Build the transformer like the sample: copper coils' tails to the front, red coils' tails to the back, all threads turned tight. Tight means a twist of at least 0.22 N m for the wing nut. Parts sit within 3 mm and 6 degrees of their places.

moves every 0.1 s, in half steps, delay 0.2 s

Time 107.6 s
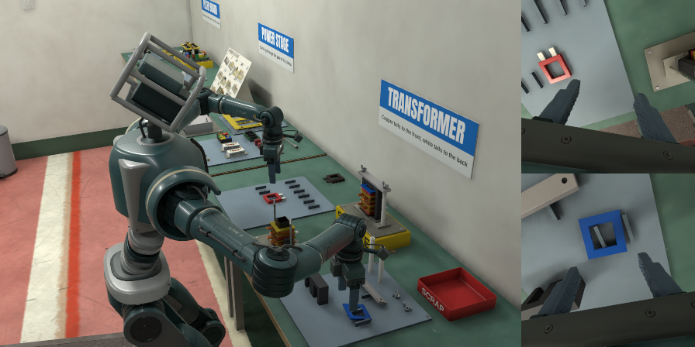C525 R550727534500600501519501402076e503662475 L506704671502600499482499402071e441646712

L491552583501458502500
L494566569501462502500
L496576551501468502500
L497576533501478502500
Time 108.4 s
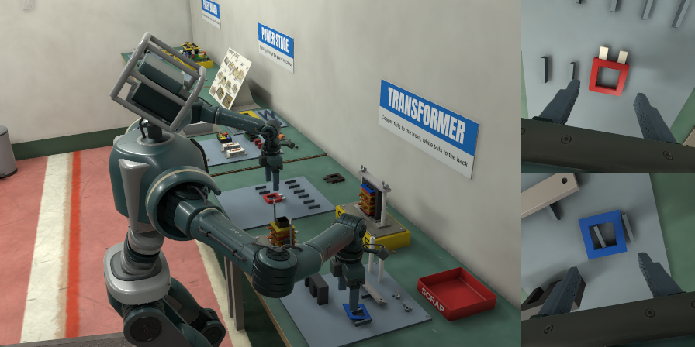C525 R550727534500600501519501402076e503662475 L503728700500600499534499406071e432656715

L499500498500500500500
hold
L500502500
L500512500
L499526498
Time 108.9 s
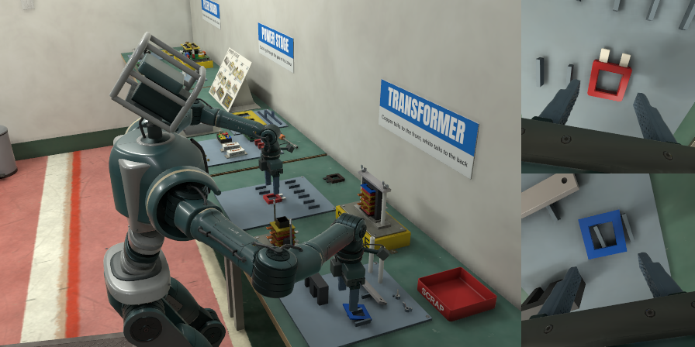C525 R550727534500600501519501402076e503662475 L503731700500600500535500406071e433657715

L499536498e506508498
L502536499e507508497
L500532500e506510498
L500526500e504506499
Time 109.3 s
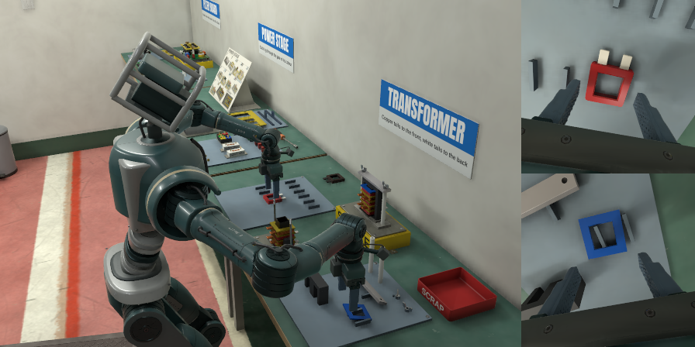C525 R550727534500600501519501402076e503662475 L503736699500600500535500406071e434659715

L500512500
L500502500
hold
L500500500500500500475
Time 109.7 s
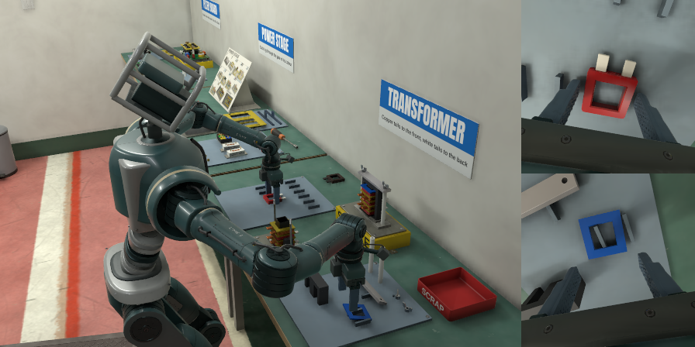C525 R550727534500600501519501402076e503662475 L503741699500600500535500406071e435660714

hold
hold
hold
hold
